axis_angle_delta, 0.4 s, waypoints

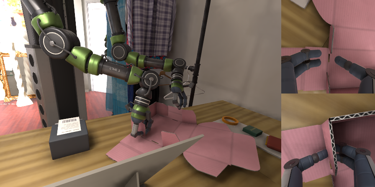R 471 52 816, 0 20 -98, 2 98 20, 0, tips 0 -7 128, 12 7 130, -12 8 129. L 541 299 875, 35 -9 -93, 1 -99 10, 27, tips 0 23 130, 12 -22 131, -12 -22 131. Base. Camera 755 -370 1174, -55 77 -32, 80 60 4

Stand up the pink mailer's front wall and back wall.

right position: 0.0 0.0 -0.6; rotation: 0.31 -0.51 -0.80 0.1; thumb: 0.0 1.3 -0.9; index: 0.0 -1.0 -0.5; middle: 0.0 -1.3 -0.9
left position: 3.5 -0.7 1.0; rotation: 0.19 0.98 0.04 24.9; gripper: 2.8; thumb: 0.0 0.0 0.0; index: 0.0 0.0 -0.1; middle: 0.0 0.1 0.0
base: -0.1 0.0 0.0
